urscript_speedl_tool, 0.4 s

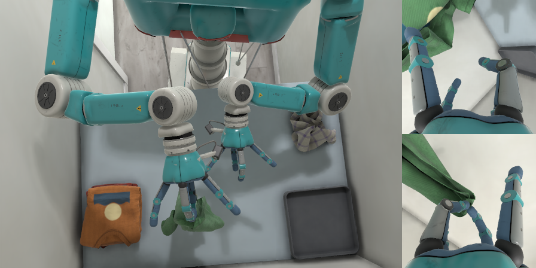R -16 631 -76, 16 25 -96, -10 -96 -27, 0, tips 0 -8 120, 84 0 118, 0 4 117, -75 0 122. L 98 860 13, 6 41 -91, -10 91 40, 50, tips 0 32 123, 92 0 112, 0 -32 123, -96 0 109. Base. Camera 1932, 0 99 13, 100 0 0

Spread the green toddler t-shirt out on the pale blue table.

speedl(in_tool([0.003, -0.002, 0.001, 0.00, 0.00, 0.00]), a=5) # right
rq_move(255) # right
set_thumb([0.000, 0.000, 0.000]) # right
set_index([0.000, 0.000, 0.000]) # right
set_middle([0.000, 0.000, 0.000]) # right
set_ring([0.000, 0.000, 0.000]) # right
speedl(in_tool([0.002, -0.002, 0.000, 0.01, -0.02, -0.09]), a=5) # left
rq_move(154) # left
set_thumb([0.000, 0.000, 0.000]) # left
set_index([0.000, 0.000, 0.000]) # left
set_middle([0.000, 0.000, 0.000]) # left
set_ring([0.000, 0.000, 0.000]) # left
set_base([0.000, 0.000, 0.000])
